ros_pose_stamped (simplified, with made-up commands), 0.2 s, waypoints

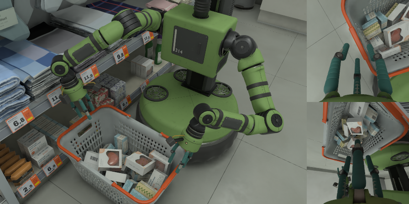R 530 -227 389, -12 31 -94, -49 -85 -21, 51. L 487 181 312, 41 -12 -90, -6 -99 11, 51. Camera 1073 402 1149, -65 -38 -65, -54 84 5
right_pose: {position: {x: 0.5302, y: -0.2274, z: 0.3890}, orientation: {x: -0.956, y: 0.243, z: 0.097, w: 0.135}}
right_gripper: {position: 0.0513}
left_pose: {position: {x: 0.4873, y: 0.1812, z: 0.3125}, orientation: {x: 0.975, y: -0.020, z: 0.213, w: 0.058}}
left_gripper: {position: 0.0513}

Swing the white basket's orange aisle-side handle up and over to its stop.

right_pose: {position: {x: 0.5331, y: -0.2316, z: 0.3810}, orientation: {x: -0.961, y: 0.231, z: 0.092, w: 0.120}}
left_pose: {position: {x: 0.4878, y: 0.1876, z: 0.2995}, orientation: {x: 0.978, y: -0.008, z: 0.202, w: 0.050}}
